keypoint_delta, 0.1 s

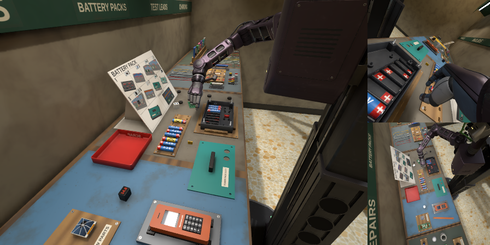R 61 401 756, -4 98 -19, -24 -20 -95, 11, tips 13 23 105, 13 56 105, 5 37 62, -8 34 54, -18 33 49. Base. Camera 1266, -1 54 84, 100 1 0

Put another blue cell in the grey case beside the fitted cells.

R455503491495500482493491475t500500500i500501500m500500500r500500500l500500500 B500500500
